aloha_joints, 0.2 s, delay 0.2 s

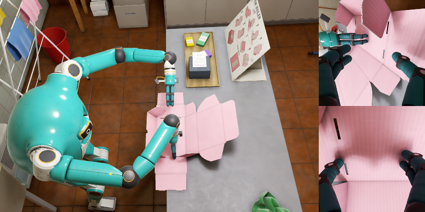R joints 93 29 -59 72 73 -95 -34, 560 -24 18, 0 0 -100, -5 100 0, 111, tips 0 -65 145, 12 64 146, -12 63 146. L joints 59 56 -22 80 113 -81 -69, 549 187 83, -1 -82 -57, 0 57 -82, 79, tips 0 49 146, 12 -48 147, -12 -48 146. Torso joints 424. Base. Camera 599 -673 1386, -7 54 -84, 100 2 -7
[1.034, 0.979, -0.383, 1.390, 1.976, -1.416, -1.201, 0.63, 0.000, 0.049, 0.146, 0.012, -0.048, 0.147, -0.012, -0.048, 0.146, 1.618, 0.501, -1.024, 1.256, 1.266, -1.667, -0.589, 0.88, 0.000, -0.065, 0.145, 0.012, 0.064, 0.146, -0.012, 0.063, 0.146, 0.424, 0.000, 0.000, 0.000]

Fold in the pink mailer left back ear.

[1.195, 0.902, -0.432, 1.019, 1.932, -1.431, -1.310, 0.63, 0.000, 0.049, 0.146, 0.012, -0.048, 0.146, -0.012, -0.048, 0.146, 1.604, 0.494, -1.031, 1.243, 1.262, -1.650, -0.598, 0.77, 0.000, -0.057, 0.147, 0.012, 0.061, 0.147, -0.012, 0.062, 0.147, 0.425, 0.000, 0.000, 0.000]
